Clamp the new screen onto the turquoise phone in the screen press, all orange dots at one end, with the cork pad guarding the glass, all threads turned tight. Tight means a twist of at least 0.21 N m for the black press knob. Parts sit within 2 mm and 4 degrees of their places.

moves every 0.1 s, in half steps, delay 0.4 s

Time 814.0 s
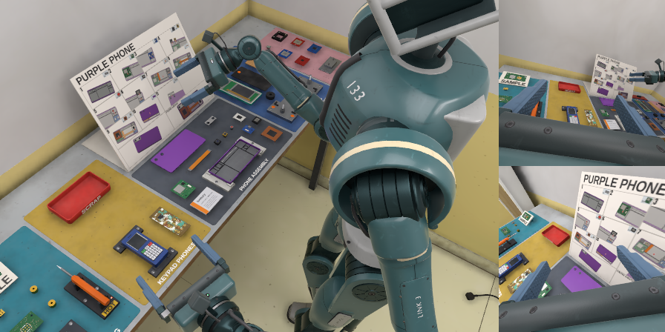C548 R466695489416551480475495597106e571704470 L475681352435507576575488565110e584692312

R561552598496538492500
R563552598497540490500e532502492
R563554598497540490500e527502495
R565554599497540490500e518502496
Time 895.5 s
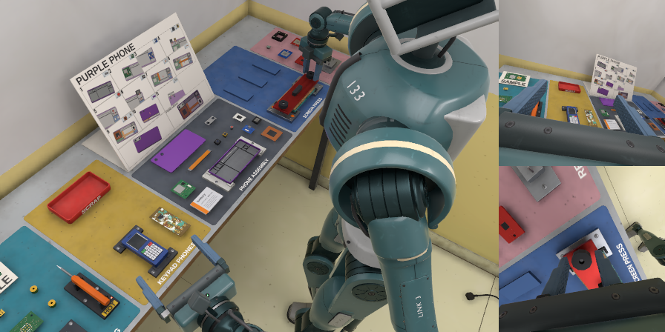C548 R570737567501600501584500445043e625665519 L475681352435507576575488565110e584691312

R500500500499382502500
R500500500500408500500
R500500500500456500500
hold
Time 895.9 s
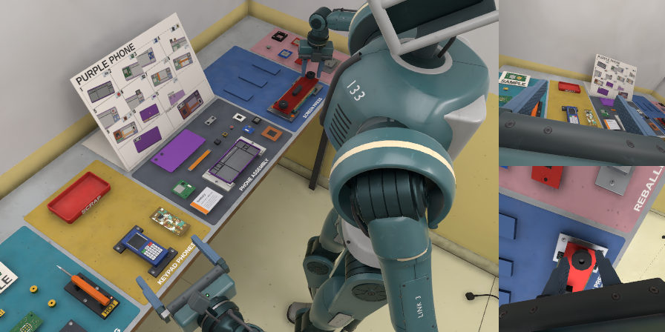C548 R570737567500600501595499532043e625658522 L475681352435507576575488565110e584691312

hold
hold
R500500500500500500477
hold
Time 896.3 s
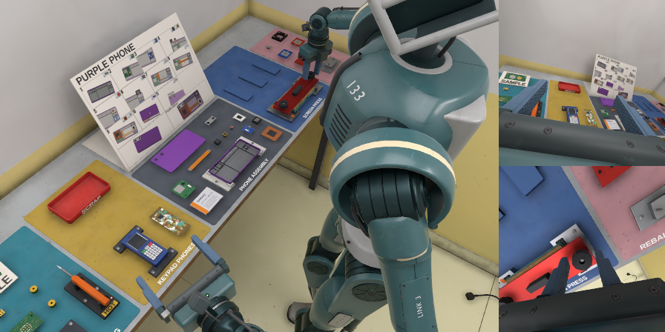C548 R570737567500600501580499559043e625656524 L475681352435507576575488565110e584691312

hold
hold
hold
hold
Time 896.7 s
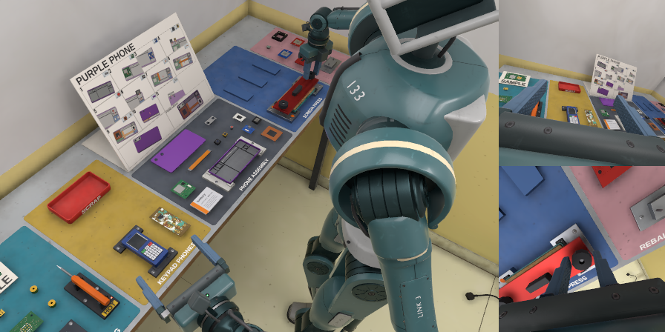C548 R570737567500600501581499559029e625656524 L475681352435507576575488565110e584691312

R500500500500528500500
R500500500500576500500
R500500500500606500500
R500500500501618498500
R500500500501620498500
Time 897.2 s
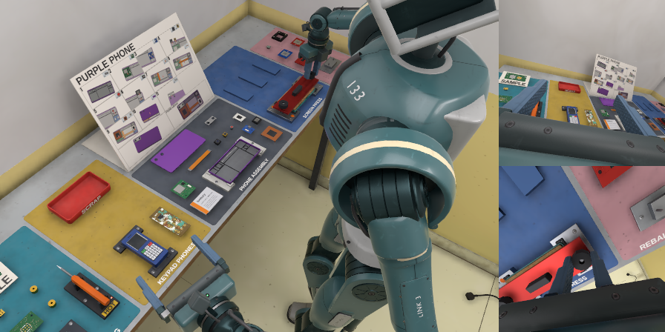C548 R570737567500600501585499552029e625656523 L475681352435507576575488565110e584691312

R500500500501620498500
R501500498501618498500
R501500498499618497500
R501500498499618497500
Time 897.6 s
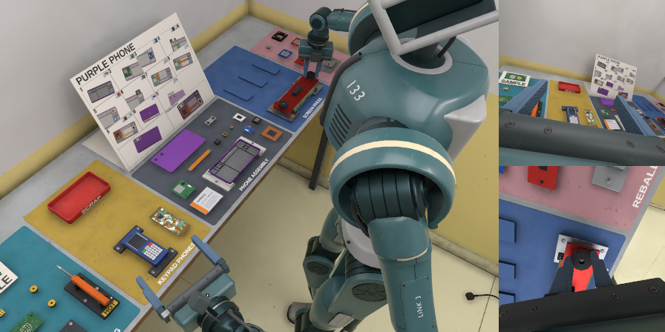C548 R570738567501600501596500471029e625662520 L475681352435507576575488565110e584691312

R501500498499618497500
R501498498499618497500
R501498498498618499500
R501498498498620499500
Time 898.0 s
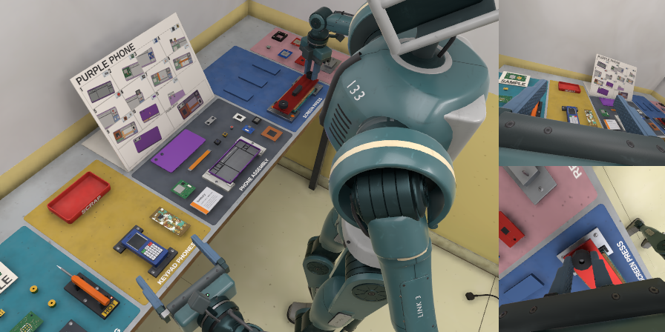C548 R570738567501600500537500407029e624670516 L475681352435507576575488565110e584691312

R499498497498620499500
R499498497498618499500e477532481
R499498497497618501500
R499498497497618501500
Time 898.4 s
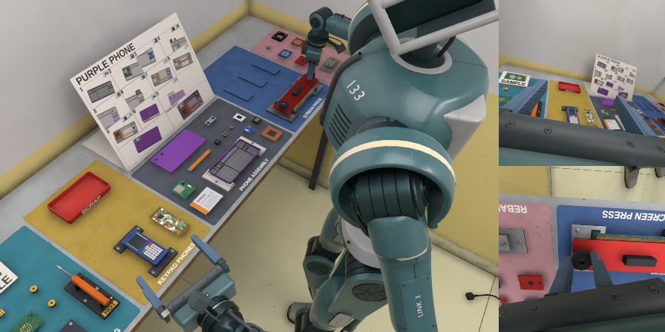C548 R570738567501600500450500413029e620678512 L475681352435507576575488565110e584691312

R499498497497618501500
R499498497497620501500
R499498497497618501500
R499498497499620502500
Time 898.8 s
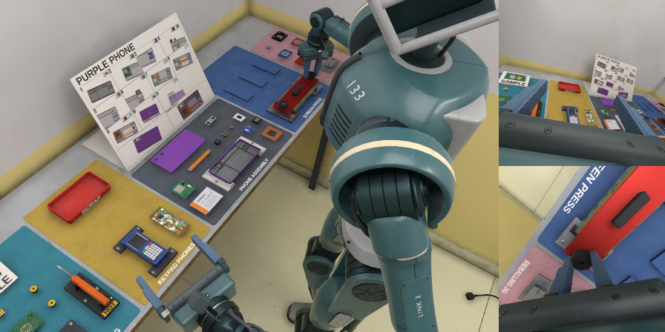C548 R570738567500600500401500484029e615685507 L475681352435507576575488565110e584691312

R496498499499620502500
R496498499499618502500
R498498499499618502500
R498496499499618502500e445516481
